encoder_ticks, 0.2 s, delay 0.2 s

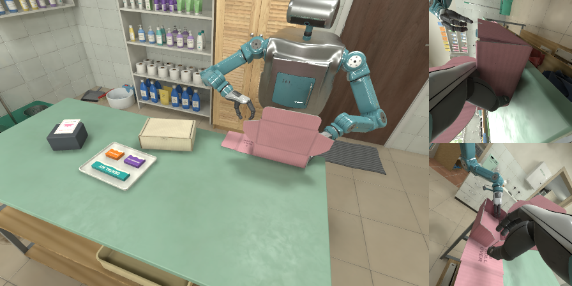R joints 48 50 -29 109 102 -69 -44, 481 -169 898, 6 34 -94, 16 93 34, 39, tips 15 20 125, 21 74 125, 4 74 125. L joints 33 37 -30 114 52 -51 -59, 553 141 805, 66 -2 -75, -8 99 -10, 4, tips 15 -38 123, 21 -57 124, 4 -59 125. Torso joints 208. Base. Camera 1382 25 1465, -73 -28 -63, -38 92 3
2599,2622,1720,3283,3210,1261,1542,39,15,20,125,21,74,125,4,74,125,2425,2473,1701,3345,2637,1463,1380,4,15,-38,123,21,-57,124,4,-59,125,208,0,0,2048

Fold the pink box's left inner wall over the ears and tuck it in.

2602,2620,1719,3281,3209,1259,1543,39,15,19,124,21,74,125,4,74,125,2408,2471,1692,3329,2628,1495,1351,0,18,-57,116,20,-46,119,5,-52,121,207,0,0,2048
